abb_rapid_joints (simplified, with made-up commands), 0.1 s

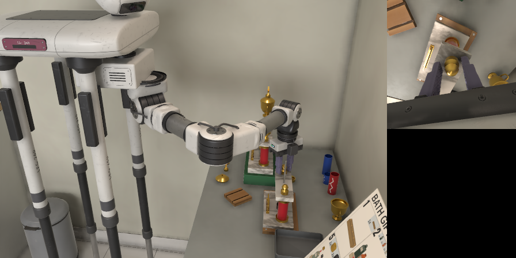R joints 49 91 -92 111 -90 88 -65, 705 54 152, 0 0 -100, 80 60 0, 34. Torso joints 666. Base. Camera 625 -1096 856, -19 88 -44, 98 20 -3
MoveAbsJ [48.7,90.7,-92.2,110.5,-90.2,87.6,-65.3], v10, fine, tool0;
g_MoveTo 34.3;
Set_torso [666.1];
Set_base [0.0,0.0,0.0];

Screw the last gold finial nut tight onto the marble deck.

MoveAbsJ [48.7,91.0,-92.4,110.5,-89.9,87.3,-91.8], v20, fine, tool0;
Set_base [-0.2,0.0,0.0];
